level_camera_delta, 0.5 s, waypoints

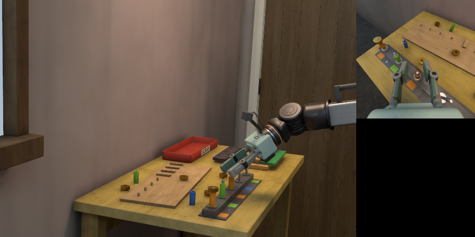R 156 367 1395, -76 59 -28, -35 0 94, 36. Camera 1220, 1 17 99, 100 -4 0

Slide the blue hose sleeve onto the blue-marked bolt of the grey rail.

R435474449501452498500
